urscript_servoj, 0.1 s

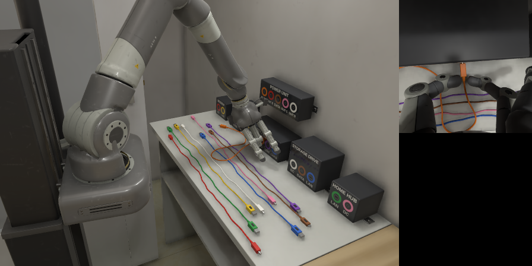R joints -41 37 -10 108 -28 25 133, 594 274 41, 35 -5 -94, 6 -100 7, 11, tips 0 -20 157, 30 126 156, 0 14 160, -30 126 156. Torso joints 703. Camera 123 -698 648, 22 85 -47, 97 -25 0
servoj([-0.7190, 0.6448, -0.1692, 1.8821, -0.4875, 0.4353, 2.3179])
rq_move(236)
set_thumb([0.000, -0.020, 0.157])
set_index([0.030, 0.126, 0.156])
set_middle([0.000, 0.014, 0.160])
set_ring([-0.030, 0.126, 0.156])
set_torso([0.703])

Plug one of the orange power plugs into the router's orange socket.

servoj([-0.8521, 0.6935, -0.2540, 1.8324, -0.6183, 0.5858, 2.3899])
rq_move(235)
set_middle([0.000, 0.016, 0.160])
set_ring([-0.030, 0.126, 0.155])
